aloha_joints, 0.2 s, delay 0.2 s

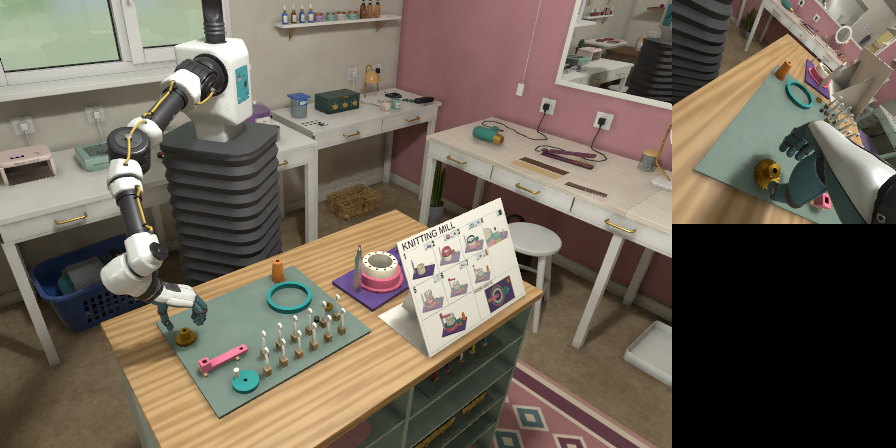R joints -23 73 48 133 -71 -112, 165 -637 869, 0 0 -100, 65 76 0, 46, tips 15 16 124, 21 77 126, 4 77 125, -12 78 121, -28 80 109. Torso joints 446. Base. Camera 749 -1390 1672, -22 84 -51, 96 26 2
[-0.398, 1.267, 0.840, 2.313, -1.248, -1.946, 0.48, 0.015, 0.016, 0.124, 0.021, 0.077, 0.126, 0.004, 0.077, 0.125, -0.012, 0.078, 0.121, -0.028, 0.080, 0.109, 0.446, 0.000, 0.000, 0.000]

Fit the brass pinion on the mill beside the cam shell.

[-0.289, 1.204, 0.766, 2.207, -1.290, -1.964, 0.48, 0.015, 0.016, 0.124, 0.021, 0.078, 0.126, 0.004, 0.077, 0.125, -0.012, 0.079, 0.121, -0.028, 0.081, 0.109, 0.445, 0.000, 0.000, 0.000]
